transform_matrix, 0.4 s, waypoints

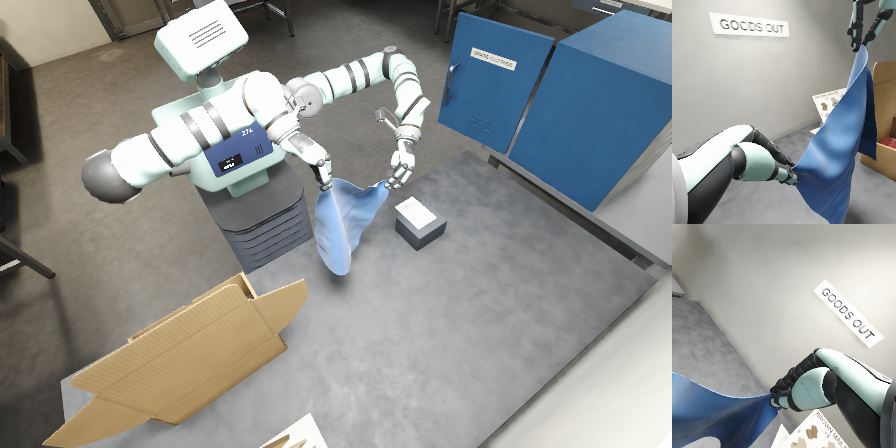R 460 70 446, 23 8 -97, 95 18 24, 0, tips 11 35 105, 18 43 106, 3 41 105. L 431 260 303, -1 -65 -76, -97 19 -15, 0, tips 11 -33 106, 17 -43 106, 3 -41 106. Base. Camera 884 -138 925, -54 28 -79, 54 84 -7
right matrix: -0.196 0.952 0.233 0.460 0.980 0.181 0.083 0.070 0.036 0.245 -0.969 0.446; gripper: 0.000; thumb: 0.011 0.035 0.105; index: 0.018 0.043 0.106; middle: 0.003 0.041 0.105
left matrix: -0.239 -0.971 -0.008 0.431 -0.733 0.186 -0.655 0.260 0.637 -0.151 -0.756 0.303; gripper: 0.000; thumb: 0.011 -0.033 0.106; index: 0.017 -0.043 0.106; middle: 0.003 -0.041 0.106
base: 0.000 0.000 0.000

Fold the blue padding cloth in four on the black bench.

right matrix: -0.171 0.960 0.224 0.455 0.983 0.152 0.098 0.056 0.060 0.237 -0.970 0.417; thumb: 0.014 0.048 0.101; index: 0.017 0.034 0.103; middle: 0.003 0.037 0.103
left matrix: -0.260 -0.965 0.046 0.435 -0.809 0.191 -0.556 0.270 0.528 -0.181 -0.830 0.310; thumb: 0.014 -0.052 0.101; index: 0.016 -0.032 0.102; middle: 0.004 -0.035 0.104
